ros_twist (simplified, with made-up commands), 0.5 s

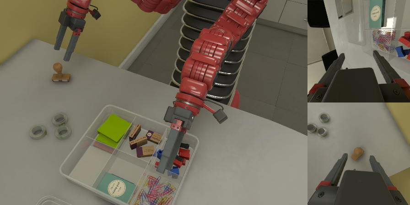R 530 -377 111, 49 -25 -84, -45 -90 0, 62. L 780 118 138, 84 1 -55, -55 -2 -84, 80. Camera 1077 226 736, -59 -28 -76, -43 90 1

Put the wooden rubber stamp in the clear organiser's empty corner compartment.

right_twist: {linear: {x: 0.052, y: -0.020, z: -0.084}, angular: {x: 0.00, y: -0.01, z: 0.00}}
right_gripper: {position: 0.048}
left_twist: {linear: {x: 0.000, y: 0.000, z: 0.000}, angular: {x: 0.00, y: 0.00, z: 0.00}}
left_gripper: {position: 0.080}
